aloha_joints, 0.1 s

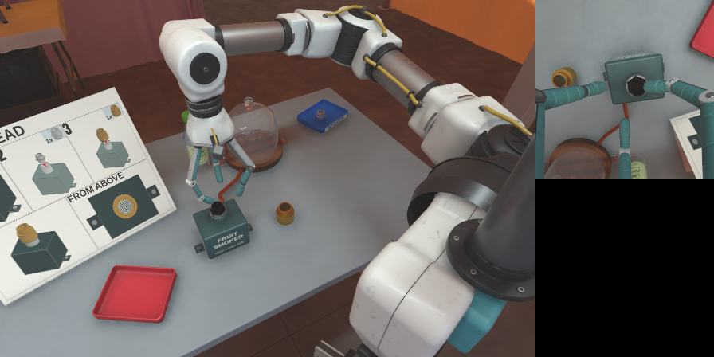R joints 100 23 -83 99 -80 99 -137, 435 25 170, -1 0 -100, 83 56 -1, 55, tips 0 -33 199, 30 17 199, -30 17 199. Torso joints 367. Base. Camera 3 272 688, 53 -46 -71, -68 -73 -4
[1.752, 0.395, -1.451, 1.729, -1.400, 1.732, -2.384, 0.32, 0.000, -0.033, 0.199, 0.030, 0.017, 0.199, -0.030, 0.017, 0.199, 0.367, 0.000, 0.000, 0.000]

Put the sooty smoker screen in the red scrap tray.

[1.740, 0.356, -1.462, 1.694, -1.424, 1.708, -2.347, 0.31, 0.000, -0.033, 0.199, 0.030, 0.017, 0.199, -0.030, 0.017, 0.199, 0.367, 0.000, 0.000, 0.000]
